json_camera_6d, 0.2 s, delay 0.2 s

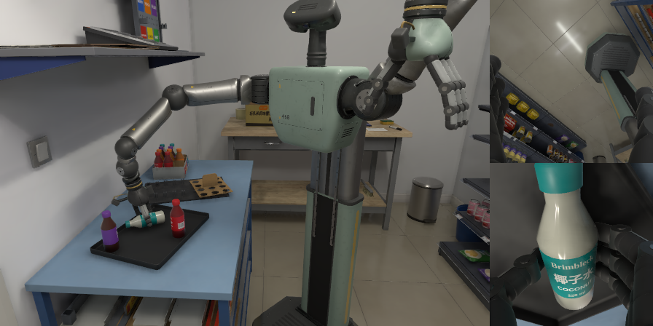R -382 222 1230, 19 89 41, -47 -28 84, 41, tips 0 -31 144, 23 26 147, 0 27 147, -23 28 147. L 283 -88 542, 1 95 32, -65 -24 72, 126, tips 0 76 145, 23 -74 147, 0 -74 147, -23 -74 147. Base. Camera 636, -1 -95 -32
{"right": {"position": [-0.382, 0.222, 1.230], "rotation": [-0.865, 0.345, -0.364, -0.465, -0.284, 0.838], "gripper": 0.041, "thumb": [0.000, -0.031, 0.144], "index": [0.023, 0.026, 0.147], "middle": [0.000, 0.027, 0.147], "ring": [-0.023, 0.028, 0.147]}, "left": {"position": [0.283, -0.088, 0.542], "rotation": [-0.763, 0.216, -0.610, -0.647, -0.237, 0.725], "gripper": 0.126, "thumb": [0.000, 0.076, 0.145], "index": [0.023, -0.074, 0.147], "middle": [0.000, -0.074, 0.147], "ring": [-0.023, -0.074, 0.147]}, "base": [0.000, 0.000, 0.000]}

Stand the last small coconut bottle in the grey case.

{"right": {"position": [-0.388, 0.191, 1.219], "rotation": [-0.888, 0.252, -0.384, -0.449, -0.301, 0.841], "gripper": 0.026, "thumb": [0.000, -0.013, 0.139], "index": [0.023, 0.016, 0.144], "middle": [0.000, 0.017, 0.144], "ring": [-0.023, 0.017, 0.144]}, "left": {"position": [0.284, -0.089, 0.542], "rotation": [-0.762, 0.215, -0.610, -0.647, -0.237, 0.725], "gripper": 0.126, "thumb": [0.000, 0.076, 0.145], "index": [0.023, -0.074, 0.147], "middle": [0.000, -0.074, 0.147], "ring": [-0.023, -0.074, 0.147]}, "base": [0.000, 0.000, 0.000]}
